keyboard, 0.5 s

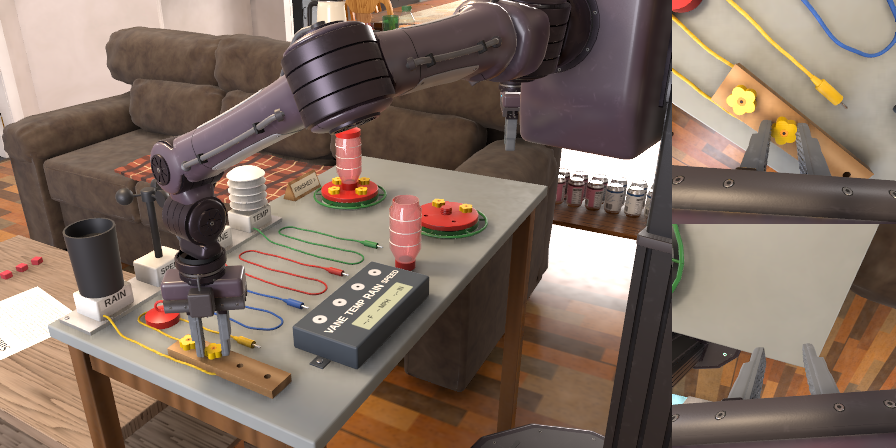R 378 455 1422, 0 100 0, 17 0 98, 38. L -201 547 790, 0 100 0, 100 0 4, 25. Base. Camera 577, -2 41 91, 100 4 0

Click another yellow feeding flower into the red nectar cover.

L> d33 r36 w70 e2 x25
